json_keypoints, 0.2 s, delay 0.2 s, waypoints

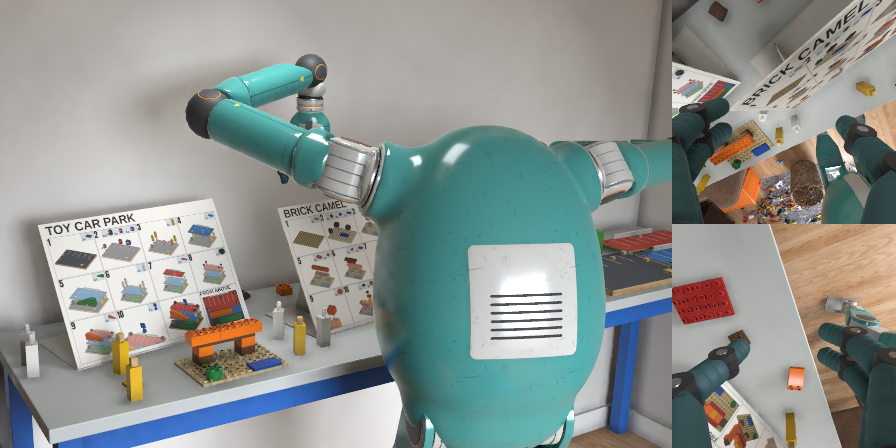R 394 -259 155, 0 0 -100, -100 -9 0, 57, tips 0 -38 146, 12 37 147, -12 37 146. L 452 247 335, 1 0 -100, -19 -98 0, 90, tips 0 54 146, 12 -53 146, -12 -53 146. Base. Camera -1425 527 714, 95 -18 -25, -17 -98 3
{"right": {"points": [394.2, -259.1, 274.7, 432.7, -255.1, 154.7, 355.6, -262.3, 154.7], "thumb": [0.0, -38.0, 145.8], "index": [11.5, 36.6, 146.8], "middle": [-11.5, 36.5, 146.2]}, "left": {"points": [451.0, 246.9, 455.1, 441.0, 192.9, 335.1, 462.2, 300.4, 335.0], "thumb": [0.0, 53.6, 145.9], "index": [11.5, -53.1, 146.4], "middle": [-11.5, -53.0, 146.4]}, "base": [0.0, 0.0, 0.000]}

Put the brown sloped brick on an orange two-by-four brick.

{"right": {"points": [394.3, -258.8, 274.9, 432.5, -254.9, 154.9, 355.8, -262.0, 154.9], "index": [11.5, 36.5, 146.9], "middle": [-11.5, 36.9, 146.2]}, "left": {"points": [489.4, 282.4, 451.1, 464.1, 233.6, 331.1, 515.8, 330.3, 331.0], "thumb": [0.0, 53.9, 145.9], "index": [11.5, -52.5, 147.0], "middle": [-11.5, -52.6, 147.0]}, "base": [0.4, 0.0, 0.000]}
